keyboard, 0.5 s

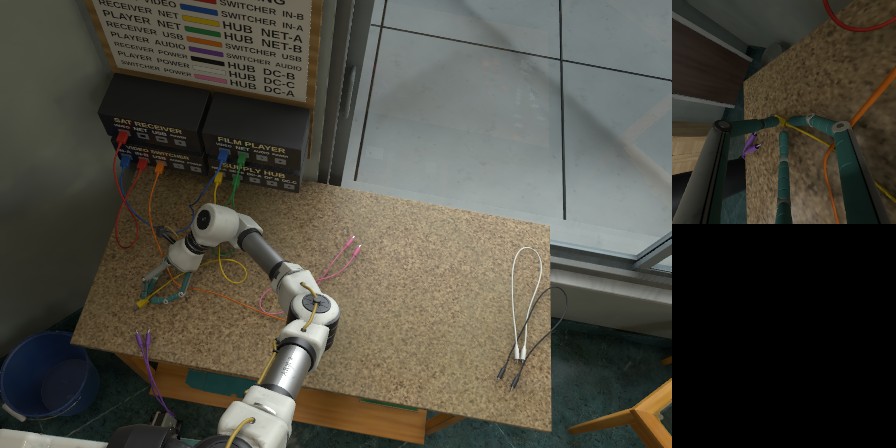R -354 1393 467, -61 69 -39, 59 72 37, 17, tips 0 -15 199, 13 7 199, -13 7 200. Base. Camera 1419, 8 89 44, 100 -8 0

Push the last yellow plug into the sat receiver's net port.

> d24 r28 w15
